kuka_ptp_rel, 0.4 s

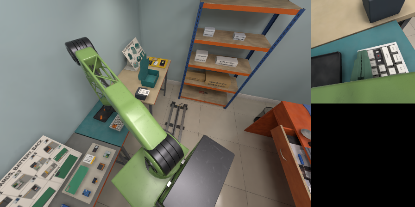R joints 8 70 124 53 -55 -165, 709 -250 35, 24 -70 -68, -94 -33 0, 0. Torso joints 878. Base. Camera -13 137 992, 40 -48 -78, -77 -64 0

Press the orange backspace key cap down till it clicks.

PTP_REL {A1 -0.28, A2 -1.13, A3 0.98, A4 -0.66, A5 0.00, A6 -0.07}
